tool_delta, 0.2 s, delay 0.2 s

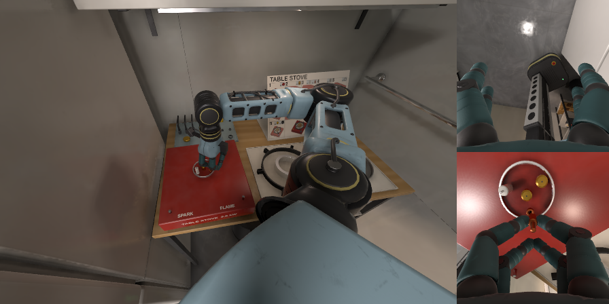R -50 426 335, 0 100 1, 49 -1 87, 6, tips 18 -11 130, 19 11 131, -19 6 131, -19 -4 131. L -376 263 -363, -1 100 -8, -28 8 96, 112, tips 19 66 131, 19 -66 131, -19 -66 131, -19 66 131. Base. Head -50 47. Camera 1396, 0 74 68, 100 0 0

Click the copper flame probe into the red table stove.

R499496502501500499494t500513494i500478489m500478488r500522487 L500500500500500500500 B500500500
